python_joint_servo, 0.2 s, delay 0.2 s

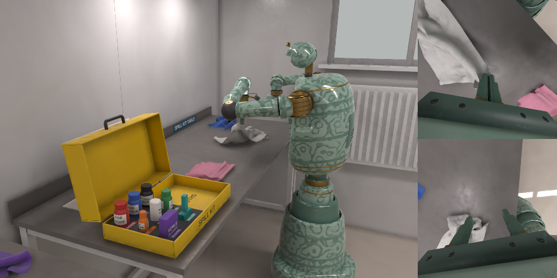R joints 134 85 -123 135 -121 108 -85, 343 -352 135, 1 0 -100, -99 -16 -1, 65. L joints 90 15 -72 104 136 -137 -16, 427 21 160, 0 0 -100, -42 91 0, 2. Torso joints 289. Base. Camera -252 1864 667, 41 -86 -30, -90 -43 -1
right.servo_j([2.347, 1.487, -2.144, 2.354, -2.120, 1.889, -1.485])
right.gripper.move(0.065)
left.servo_j([1.573, 0.259, -1.261, 1.822, 2.380, -2.385, -0.286])
left.gripper.move(0.002)
torso.move(0.289)
base.move(0.000, 0.000, 0.000)

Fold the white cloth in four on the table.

right.servo_j([2.346, 1.486, -2.144, 2.354, -2.121, 1.890, -1.485])
left.servo_j([1.542, 0.352, -1.254, 1.936, 2.383, -2.387, -0.337])
left.gripper.move(0.001)
